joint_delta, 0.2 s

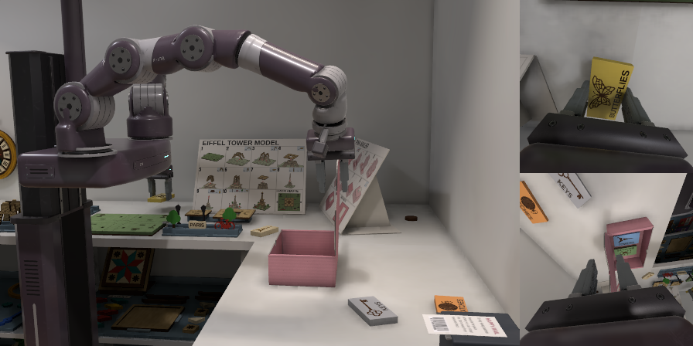R joints 8 54 17 43 -156 -69 72, 613 -176 1009, 3 38 -92, -100 -1 -4, 36. L joints 109 56 28 64 3 29 -29, -91 644 815, 1 6 -100, -99 13 0, 57. Torso joints 760. Base. Camera 680 -1350 1208, -19 97 -15, 98 19 -2

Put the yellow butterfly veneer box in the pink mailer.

R500501500500500500500500 L485386517585498518502497 B500500500
